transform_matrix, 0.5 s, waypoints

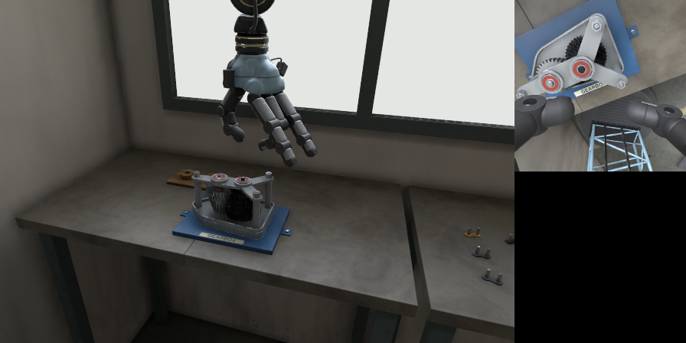R 552 218 213, 0 0 -100, 13 -99 0, 47, tips 0 -36 158, 30 125 157, 0 34 161, -30 124 157. Camera 147 -300 463, 57 70 -43, 78 -63 1
matrix: 0.992 0.128 -0.004 0.552 0.128 -0.992 0.001 0.218 -0.004 -0.002 -1.000 0.213; gripper: 0.047; thumb: 0.000 -0.036 0.158; index: 0.030 0.125 0.157; middle: 0.000 0.034 0.161; ring: -0.030 0.124 0.157

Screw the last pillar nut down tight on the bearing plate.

matrix: 0.992 0.129 -0.006 0.570 0.129 -0.992 -0.003 0.266 -0.006 0.002 -1.000 0.266; gripper: 0.050; thumb: 0.000 -0.038 0.159; index: 0.030 0.124 0.157; middle: 0.000 0.035 0.161; ring: -0.030 0.124 0.158
